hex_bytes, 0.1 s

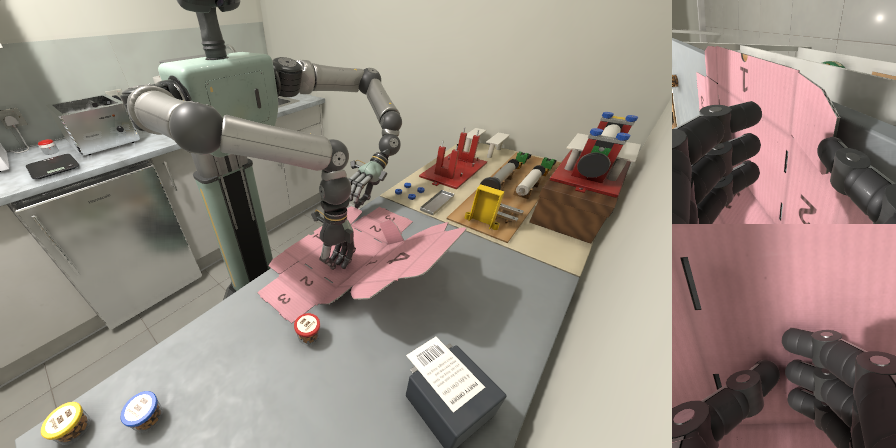R -24 593 621, -3 100 -4, 69 5 72, 3, tips 0 -12 145, 23 8 146, 0 9 146, -23 9 146. L 43 551 883, -56 60 -58, 41 80 44, 38, tips 0 32 146, 23 -23 147, 0 -24 147, -23 -24 147. Base. Camera 613, -2 59 80, 100 4 0

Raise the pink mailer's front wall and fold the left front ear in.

800800800800800800F6A8008008008008008008008008008008008008067C7809800800800D3C8007D67F9800800800800800800800800800800800800
